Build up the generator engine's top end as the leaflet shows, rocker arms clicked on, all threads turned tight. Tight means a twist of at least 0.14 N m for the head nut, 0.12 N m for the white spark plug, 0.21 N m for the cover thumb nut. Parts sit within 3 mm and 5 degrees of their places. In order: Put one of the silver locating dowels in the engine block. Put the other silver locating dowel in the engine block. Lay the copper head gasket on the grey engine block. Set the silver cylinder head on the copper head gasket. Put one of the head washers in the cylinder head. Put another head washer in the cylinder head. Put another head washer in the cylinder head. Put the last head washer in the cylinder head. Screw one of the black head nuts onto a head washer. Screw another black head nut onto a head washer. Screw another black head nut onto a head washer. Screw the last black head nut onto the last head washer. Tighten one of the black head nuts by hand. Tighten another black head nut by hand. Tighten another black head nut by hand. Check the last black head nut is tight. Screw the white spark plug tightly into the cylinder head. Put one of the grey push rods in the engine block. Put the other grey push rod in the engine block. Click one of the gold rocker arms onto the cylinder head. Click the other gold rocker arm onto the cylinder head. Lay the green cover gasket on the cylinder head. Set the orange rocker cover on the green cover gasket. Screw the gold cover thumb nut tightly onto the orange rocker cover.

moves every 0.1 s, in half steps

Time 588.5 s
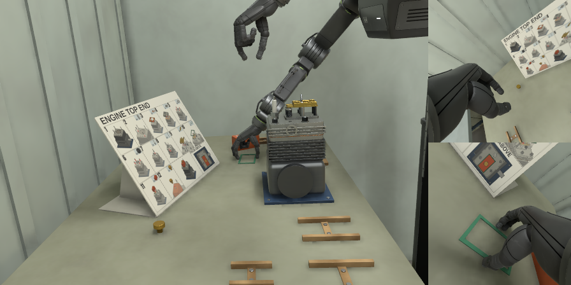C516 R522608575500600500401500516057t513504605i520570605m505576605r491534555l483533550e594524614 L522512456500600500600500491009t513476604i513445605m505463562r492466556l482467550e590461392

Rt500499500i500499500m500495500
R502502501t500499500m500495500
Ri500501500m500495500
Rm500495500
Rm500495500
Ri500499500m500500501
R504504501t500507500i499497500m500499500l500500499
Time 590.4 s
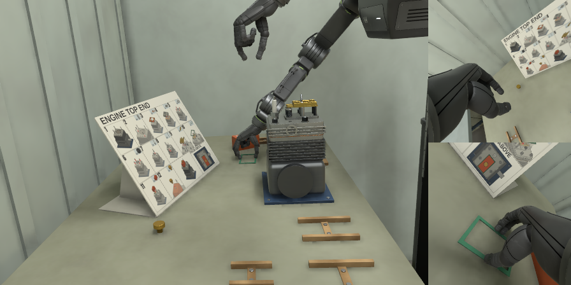C516 R523608575500600500401500516045t512508604i520564606m505567605r492535549l482534544e594524614 L521512456500600500600500491009t513476604i513445605m505463562r492466556l482467550e590461392

R504486501r500501498l500501499
R502482501
R502484501
R500488500
hold
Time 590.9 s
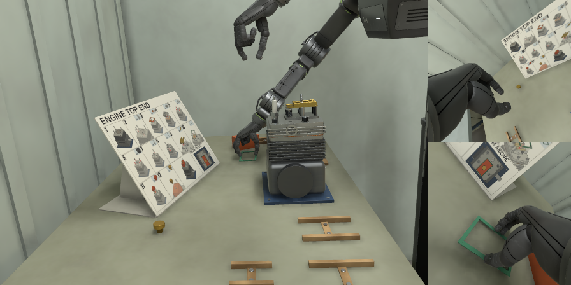C516 R523605575500600500401500516045t512508604i520564606m505567606r492536547l482535543e594523615 L522512456500600500600500491009t513476604i513445605m505463562r492466556l482467550e590461392

hold
hold
R505484497500498500500
R507466491500494500500
R511438484500488500500
R513412477500482500500
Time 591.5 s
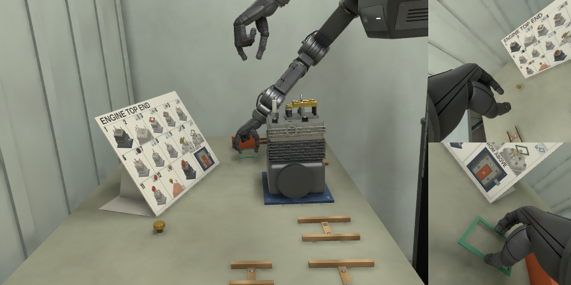C516 R523602574500600500401500514045t512508604i520564606m505567606r492536547l482535543e595521617 L522512456500600500600500491009t513476604i513445605m505463562r492466556l482467550e590461392

R516390471500478500500e498450543
R520378466500476500500e495444542
R520370464498474499500e493440540
R521368462498474499500e492442535
R521366462498474499500e491444531
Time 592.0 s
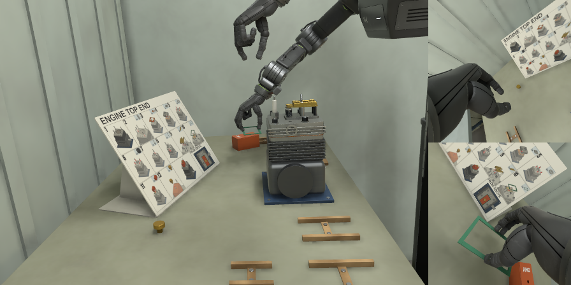C516 R526577567500600500400500497045t512508604i520564606m505566606r492536547l482535543e594510626 L522512456500600500600500491009t513476604i513445605m505463562r492466556l482467550e590461392

R521366462500474500500e489446526
R520366464500472500500e486446521
R521366462500472500500e483446518
R521366462500472500500
R522370458500470500500
